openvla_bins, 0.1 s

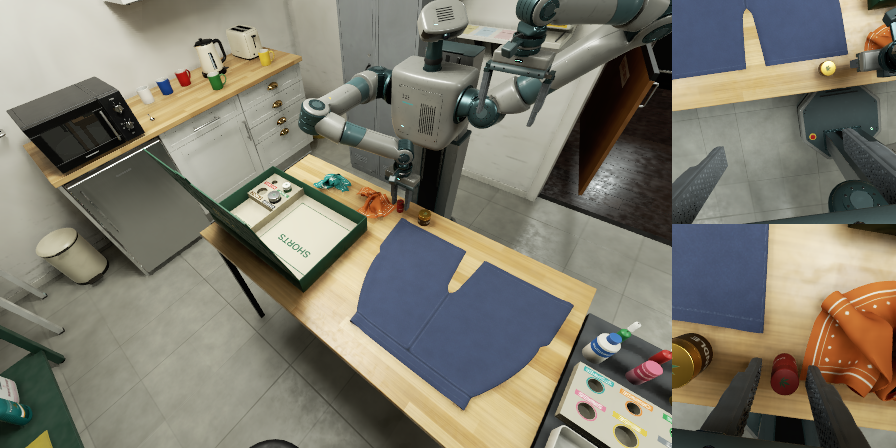R 267 -83 1304, 11 66 74, -74 -44 50, 49. L 474 -309 883, 11 67 74, -75 -44 50, 128. Base. Camera 978, -11 -67 -74

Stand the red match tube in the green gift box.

128 128 128 128 128 128 90 128 128 128 128 128 128 255 128 128 128
